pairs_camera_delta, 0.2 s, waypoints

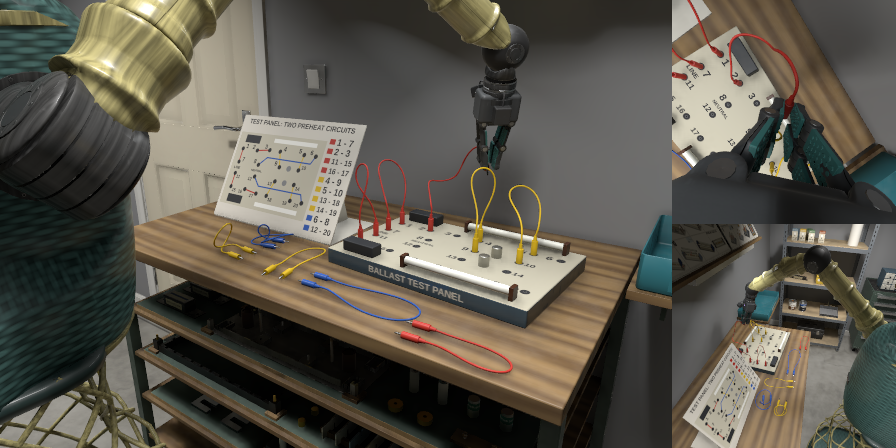R 329 -143 1103, 3 83 55, 100 -3 0, 11. Base. Camera 441, -2 -95 -33

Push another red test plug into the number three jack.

position x=-41 y=+5 z=-11 rotation rx=+9.8 ry=+14.8 rz=+4.1 grip=-11 | base forward=+0 left=+0 turn_left=+0.0
